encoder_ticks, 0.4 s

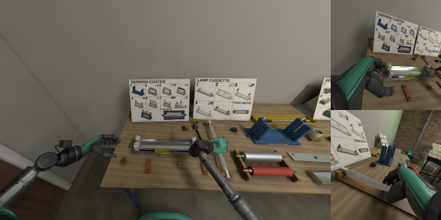R joints 6 14 -28 94 -50 -93 116, 467 -285 36, 45 -33 -83, 4 -92 38, 17, tips 16 30 124, 21 63 126, 4 61 125, -12 57 122, -28 59 109. L joints -35 46 17 121 88 -38 16, 367 242 130, 7 -78 -62, -99 -11 3, 60, tips 15 -10 124, 21 -84 125, 4 -84 125, -13 -85 121, -28 -87 109. Torso joints 354. Base. Camera 100 3 601, 76 2 -65, 3 -100 0
2121,2202,1730,3114,1477,989,3372,17,16,30,124,21,63,126,4,61,125,-12,57,122,-28,59,109,1650,2571,2236,3427,3049,1613,2226,60,15,-10,124,21,-84,125,4,-84,125,-13,-85,121,-28,-87,109,354,0,0,2048

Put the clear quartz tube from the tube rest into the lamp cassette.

2122,2205,1734,3142,1478,974,3349,2,17,48,118,21,51,122,4,55,123,-12,54,121,-28,58,109,1649,2571,2237,3428,3049,1613,2225,60,15,-9,124,21,-85,125,4,-85,125,-13,-85,121,-27,-88,109,354,0,0,2048
